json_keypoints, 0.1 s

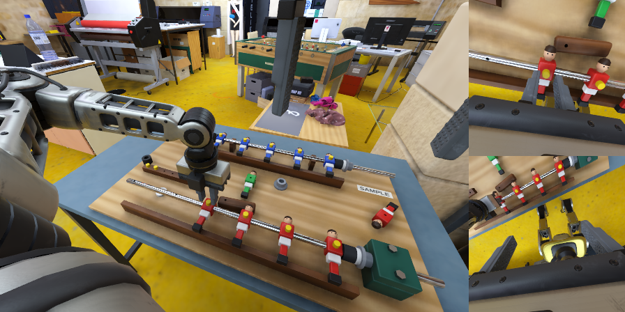R 277 37 417, 0 0 -100, 0 -100 0, 110. L 325 263 105, 1 0 -100, 20 -98 0, 24. Base. Head 33 39. Camera 112 46 484, 65 42 -63, 54 -84 0
{"right": {"points": [277.1, 37.4, 537.4, 277.1, 102.5, 417.4, 277.1, -27.5, 417.3]}, "left": {"points": [324.2, 262.8, 225.1, 329.4, 241.3, 105.1, 320.4, 284.5, 105.1]}, "base": [0.0, 0.0, 0.000], "head": [0.568, 0.681]}

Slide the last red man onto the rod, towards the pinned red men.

{"right": {"points": [276.8, 37.0, 537.4, 276.9, 102.1, 417.5, 276.9, -27.9, 417.4]}, "left": {"points": [339.6, 236.1, 248.0, 340.6, 214.5, 127.9, 336.9, 258.5, 128.1]}, "head": [0.569, 0.679]}
